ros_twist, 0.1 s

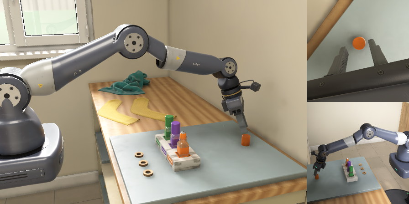R 795 -23 87, 31 -19 -93, -53 -85 0, 44. Base. Camera 239 -863 497, 25 92 -31, 96 -27 -2

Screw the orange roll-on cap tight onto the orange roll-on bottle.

twist: {linear: {x: 0.016, y: -0.015, z: -0.075}, angular: {x: 0.00, y: 0.00, z: 0.00}}
gripper: {position: 0.044}
cmd_vel: {linear: {x: 0.000, y: 0.000}, angular: {z: 0.00}}
